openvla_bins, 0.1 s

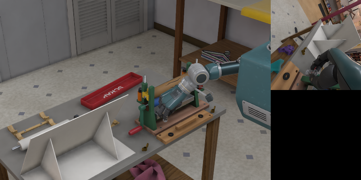R 127 105 1759, -27 63 73, -76 33 -56, 13, tips 15 30 125, 24 57 125, 6 59 125, -10 41 59, -22 41 53. Base. Camera 1116, -1 -86 -51

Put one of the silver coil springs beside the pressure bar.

128 140 133 128 128 128 0 128 128 128 128 128 128 128 128 128 128 128 128 128 128 128 128 128 128
